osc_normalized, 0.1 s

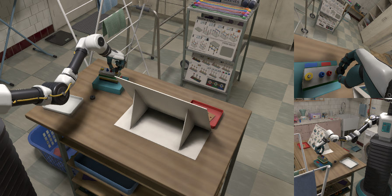R 614 -505 130, 0 1 -100, 63 -78 -1, 20, tips 13 29 123, 24 65 125, 6 63 124, -10 40 60, -21 39 55. Base. Camera -612 -786 993, 76 7 -65, 9 -100 -1

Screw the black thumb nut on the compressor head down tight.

[0.001, -0.004, 0.006, -0.001, -0.001, -0.222, 0.89, 0.005, 0.000, 0.006, 0.000, 0.000, 0.000, 0.000, 0.000, 0.000, 0.000, 0.000, 0.000, 0.000, 0.000, 0.000, 0.000, 0.000, 0.000]
